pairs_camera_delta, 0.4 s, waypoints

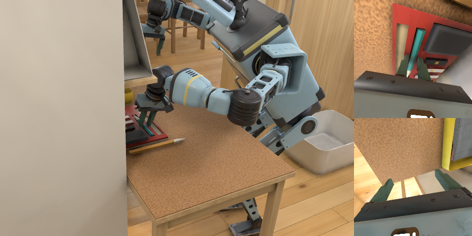R -139 -313 1870, -26 85 45, -84 3 -54, 110. L -119 18 1495, -31 77 56, -85 4 -52, 23. Base. Camera 796, 4 -87 -50

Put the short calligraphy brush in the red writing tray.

R: position x=+1 y=+0 z=+0 rotation rx=+0.3 ry=-0.1 rz=+0.2 | L: position x=+5 y=-8 z=-4 rotation rx=+0.0 ry=+0.4 rz=+0.3 grip=+1 | base forward=+0 left=+0 turn_left=+0.0
